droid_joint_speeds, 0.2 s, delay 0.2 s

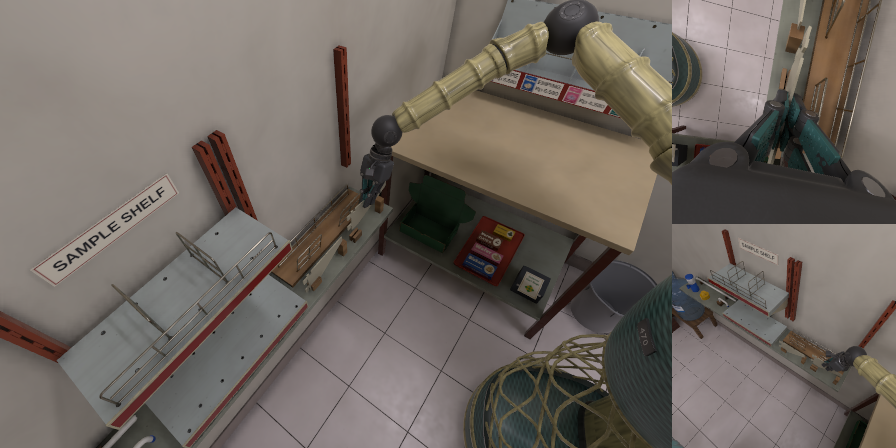R joints 117 56 41 97 -62 -46 -42, 783 -375 123, 15 31 -94, 90 -44 0, 3. Torso joints 626. Base. Camera 617 352 951, 22 -58 -79, -96 -29 -6

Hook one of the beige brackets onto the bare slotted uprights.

[0.40, 0.04, -0.27, 0.21, -0.24, 0.08, 0.90, 1.00, 0.000, 0.000, 0.000, 0.00]
